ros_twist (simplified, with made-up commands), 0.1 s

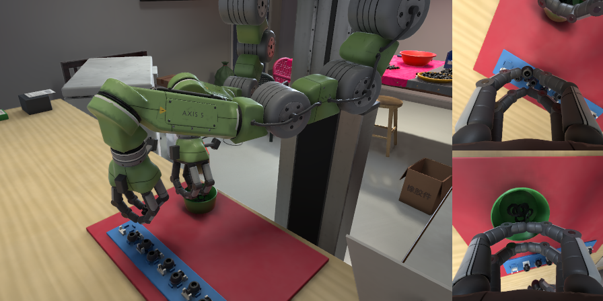R 416 -47 53, 16 22 -96, 2 98 22, 0, tips 19 -7 131, 18 5 131, -18 5 130, -18 -5 130. L 560 -30 93, -13 -15 -98, -49 87 -7, 16, tips 18 15 147, 18 -17 146, -18 -7 143, -18 6 143. Base. Camera 808 474 508, -62 -64 -45, -72 70 0

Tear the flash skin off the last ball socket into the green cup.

right_twist: {linear: {x: -0.001, y: -0.004, z: 0.000}, angular: {x: 0.00, y: 0.00, z: 0.00}}
right_gripper: {position: 0.000}
right_thumb: {thumb_x: 0.000, thumb_y: 0.000, thumb_z: 0.000}
right_index: {index_x: 0.000, index_y: 0.000, index_z: -0.010}
right_middle: {middle_x: 0.000, middle_y: -0.010, middle_z: -0.010}
right_ring: {ring_x: 0.000, ring_y: 0.010, ring_z: -0.010}
left_twist: {linear: {x: 0.065, y: -0.055, z: 0.000}, angular: {x: 0.24, y: -0.07, z: -1.14}}
left_gripper: {position: 0.001}
left_thumb: {thumb_x: 0.000, thumb_y: 0.000, thumb_z: 0.000}
left_index: {index_x: 0.000, index_y: -0.010, index_z: 0.000}
left_middle: {middle_x: 0.000, middle_y: 0.000, middle_z: 0.000}
left_ring: {ring_x: 0.000, ring_y: 0.000, ring_z: 0.000}
cmd_vel: {linear: {x: 0.000, y: 0.000}, angular: {z: 0.00}}
